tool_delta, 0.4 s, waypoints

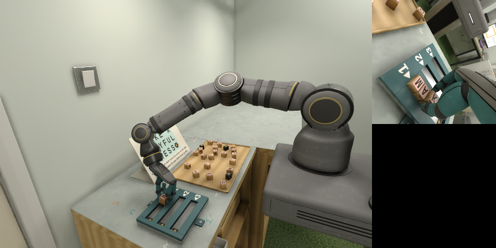R -101 415 516, -23 96 -15, 85 13 -50, 10, tips 13 24 104, 13 56 105, 6 38 52. Base. Camera 452, -2 31 95, 100 7 0

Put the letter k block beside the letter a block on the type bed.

R503498502488500503490t501510497i501490497m500500501 B500500500
